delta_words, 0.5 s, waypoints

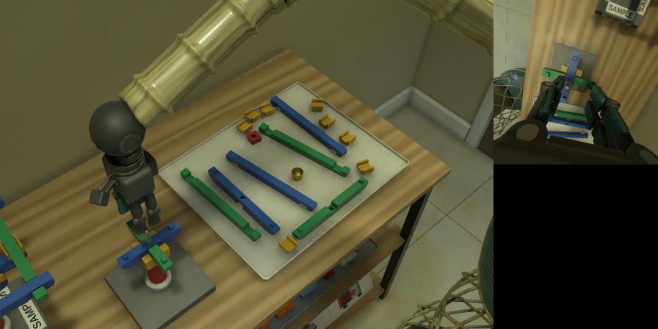R -207 872 596, -1 100 0, -63 -1 78, 46. Base. Camera 1147, 0 78 63, 100 0 0

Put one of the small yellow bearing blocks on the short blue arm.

R right 83 down 51 away 170 cw 4 B500500500
